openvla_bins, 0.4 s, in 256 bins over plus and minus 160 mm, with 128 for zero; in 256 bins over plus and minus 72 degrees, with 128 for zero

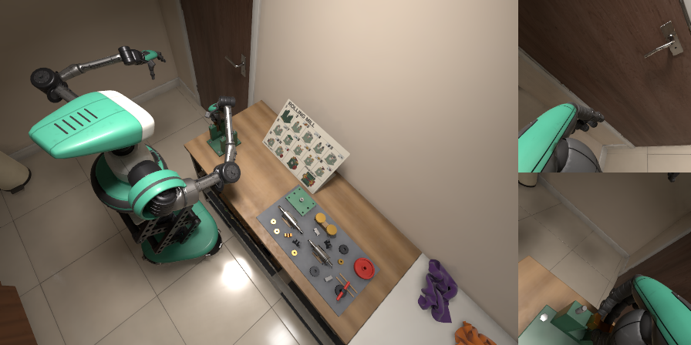R -228 -272 1310, 1 53 84, -69 -61 39, 11, tips 16 33 125, 21 59 125, 4 59 125, -12 99 122, -28 99 105. L -535 -551 1292, -1 28 96, -36 90 -26, 96, tips 15 12 123, 21 -106 124, 4 -106 125, -13 -107 122, -28 -104 102. Base. Camera 1187, 7 -46 -88

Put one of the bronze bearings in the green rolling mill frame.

129 131 130 135 125 130 0 128 128 128 128 128 128 128 128 128 128 128 128 128 128 128 128 128 128 128 128 128 255 128 128 128 128 128 128 128 128 128 128 128 128 128 128 128 128 128 128
